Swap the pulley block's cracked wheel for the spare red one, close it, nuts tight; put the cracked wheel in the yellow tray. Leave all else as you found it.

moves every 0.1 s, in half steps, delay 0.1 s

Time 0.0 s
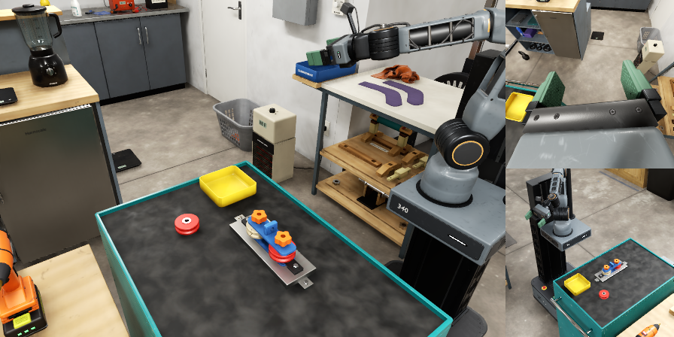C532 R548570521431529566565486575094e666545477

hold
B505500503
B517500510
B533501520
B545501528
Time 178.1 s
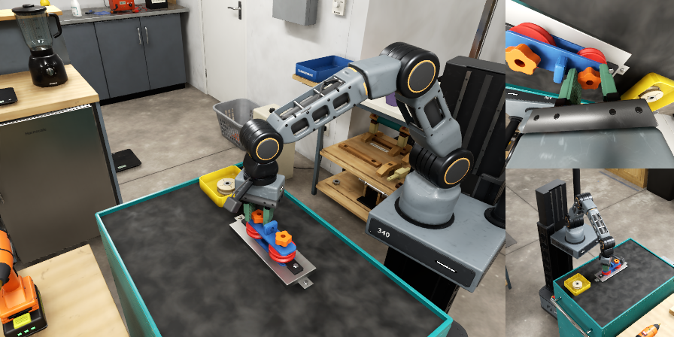C532 R505634412500600500410500543032e580557440

R500500500498548500500
R500500500500544500500
R500500500500538500500
R500500500500530500500
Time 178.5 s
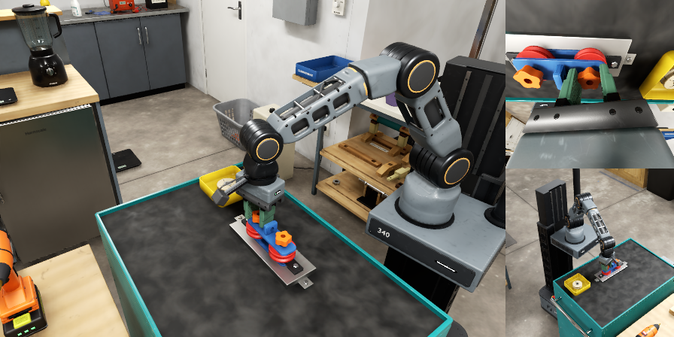C532 R505634412500600500429500570032e580557440

R498500500500518500500
hold
hold
R500500500500514500500
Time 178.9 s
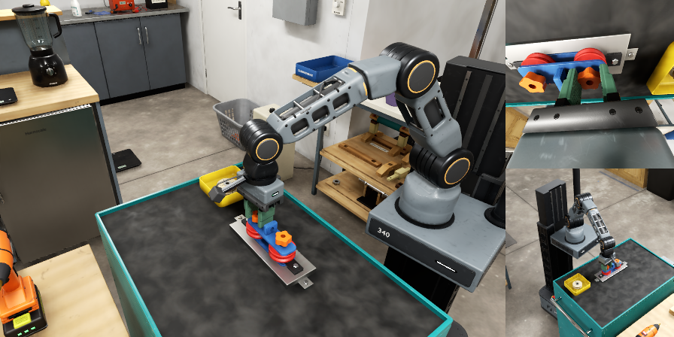C532 R505634412500600501436500577032e580557440

R500500500498524500500
R500500500500526500500
R500500500500520500500
R498500500500512500500
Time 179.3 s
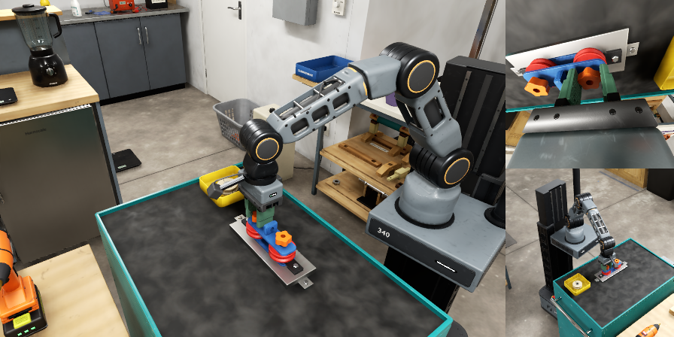C532 R505634412500600500447500585032e580557440

hold
hold
R500500500500504502510
R500500500500504502508
R500500500500502500500
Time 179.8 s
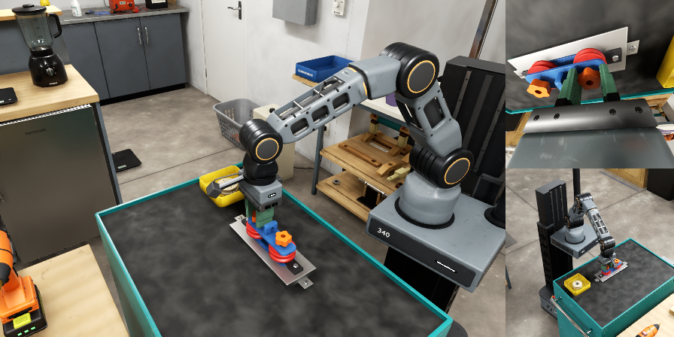C532 R505634412500600500450500586032e580557440

hold
hold
hold
R500496500
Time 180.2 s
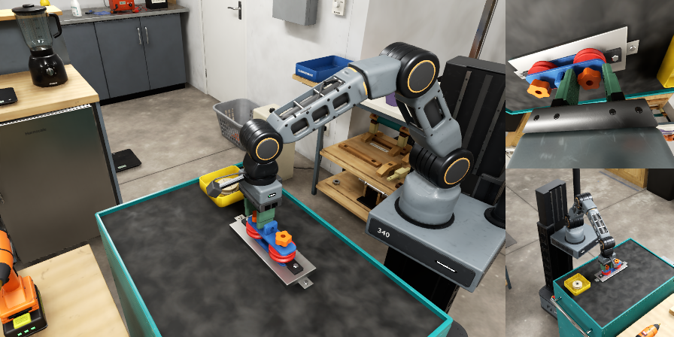C532 R505634412500600500450500587040e580557440

R500484500
R502470502500500500540
R506458502498500504540
R514452505493498510540
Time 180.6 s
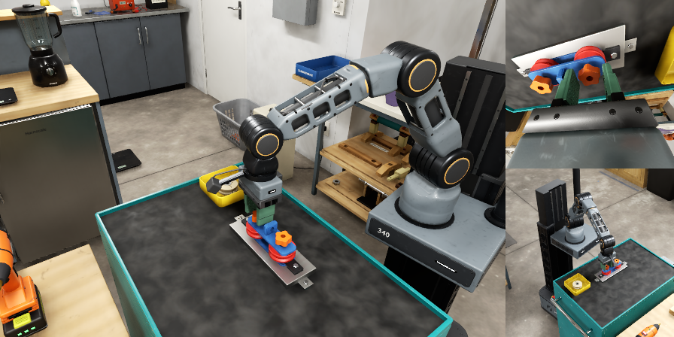C532 R505631412500600500450500587040e581556441

R523446508489494515540
R531444510484492521540
R535444513484492527540
R537446513484494527535
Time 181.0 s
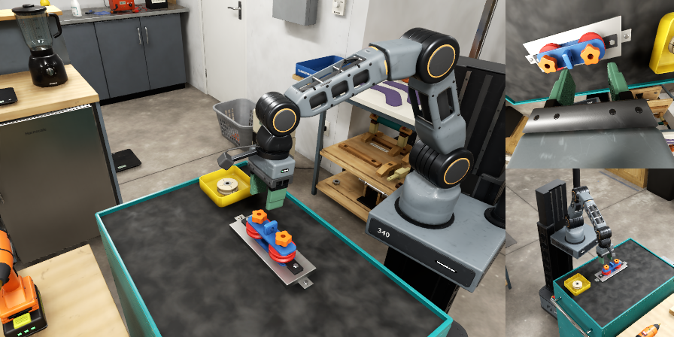C532 R509620413489599492447501585059e592549445

R537450513484494525500
R533458513486494521500
R525468508489494515500
R516478505493496512500
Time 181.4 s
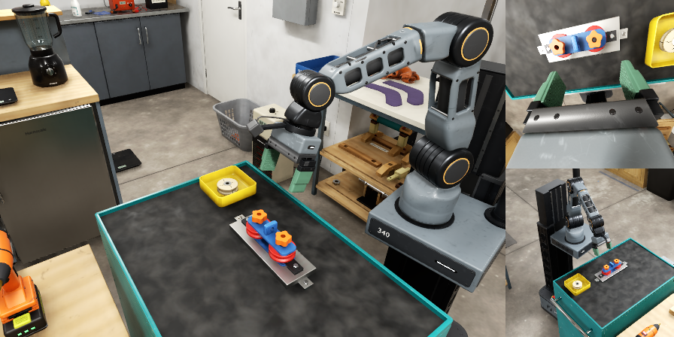C532 R517609416471594480443500582094e610543452

R508490503
hold
hold
R498500500
